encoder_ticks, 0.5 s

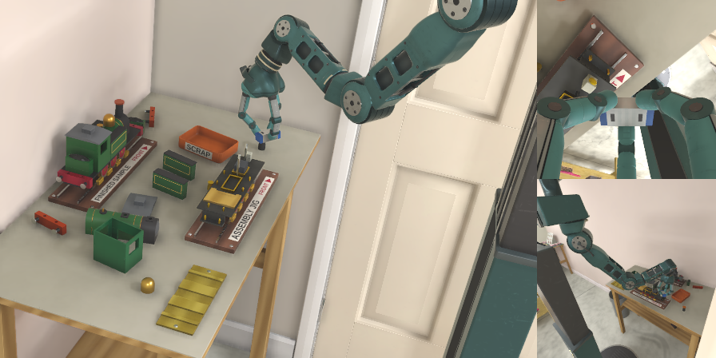R joints 38 29 79 26 -92 136, 459 -247 131, -20 7 -98, -95 -24 18, 27, tips 0 -19 151, 17 10 151, -22 13 153. Torso joints 833. Base. Camera 143 1373 1013, 15 -84 -52, -96 -25 12
2479,2373,2946,2346,1003,3591,27,0,-19,151,17,10,151,-22,13,153,833,0,0,2048

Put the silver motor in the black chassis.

2321,2359,3054,2444,835,3452,12,0,-11,147,7,4,146,-6,3,145,833,0,0,2048
